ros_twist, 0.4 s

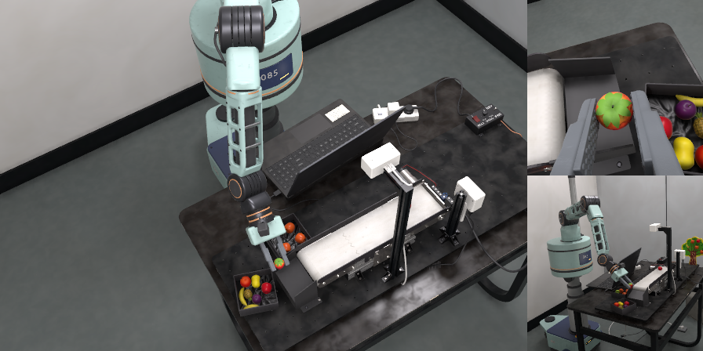R 739 -310 105, 81 -9 -58, -10 -99 1, 25. Camera 1394 -576 1460, -55 22 -80, 49 87 -10

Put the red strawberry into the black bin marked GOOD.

twist: {linear: {x: -0.013, y: -0.108, z: -0.052}, angular: {x: 0.01, y: -0.07, z: -0.37}}
gripper: {position: 0.000}
